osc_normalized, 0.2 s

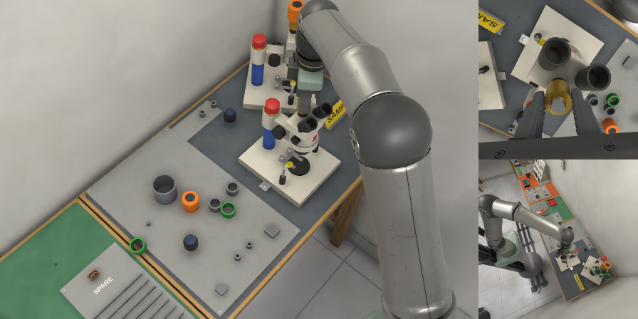R 500 -284 260, 1 0 -100, -59 81 -1, 28. Base. Camera 113 361 1118, 37 -42 -83, -74 -67 1

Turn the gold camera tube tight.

[0.000, 0.000, 0.000, 0.002, 0.010, 0.001, 0.28, 0.000, 0.000, 0.000]
